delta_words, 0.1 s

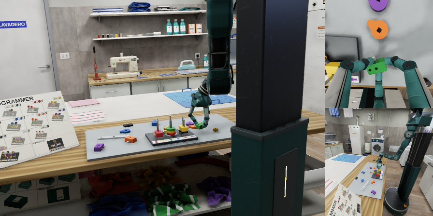R 172 415 1362, 0 100 4, 98 0 -18, 31, tips 0 -23 152, 20 12 151, -22 13 152. Base. Camera 473, -1 23 97, 100 5 0

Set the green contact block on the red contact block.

R left 11 up 45 near 5 tipaway 7 ccw 13 tipright 1 close 15t500508497i491495496m512493495
